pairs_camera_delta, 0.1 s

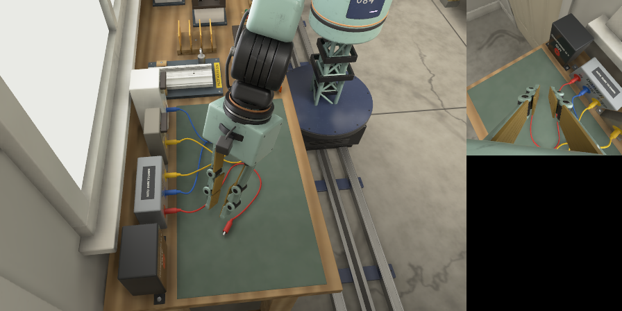R -28 104 784, -22 77 60, -80 -49 34, 27. Base. Camera 1546, 0 -58 -82

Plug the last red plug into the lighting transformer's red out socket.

position x=+16 y=+8 z=+6 rotation rx=+0.0 ry=-4.2 rz=-6.8 | base forward=+0 left=+0 turn_left=+0.0
